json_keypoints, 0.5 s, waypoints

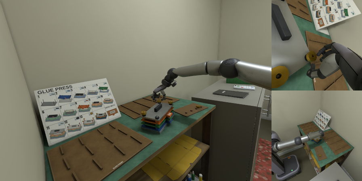R 683 -161 89, 0 0 -100, 76 65 0, 18, tips 14 18 90, 14 61 91, 5 37 62, -8 34 56. Base. Camera 156 427 366, 77 -59 -24, -62 -78 -10
{"arm": {"points": [683.8, -161.1, 208.7, 668.7, -173.1, 88.7, 697.7, -148.7, 88.6], "thumb": [14.3, 18.3, 90.4], "index": [14.0, 60.8, 91.4], "middle": [5.4, 36.7, 62.2], "ring": [-7.9, 33.8, 55.6]}, "base": [0.0, 0.0, 0.000]}

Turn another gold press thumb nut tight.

{"arm": {"points": [672.7, -149.7, 209.8, 657.9, -161.5, 89.8, 686.8, -137.1, 89.8], "thumb": [15.3, 18.3, 90.4], "index": [14.2, 60.3, 92.1], "middle": [5.4, 36.7, 60.6]}, "base": [-0.1, 0.0, 0.001]}
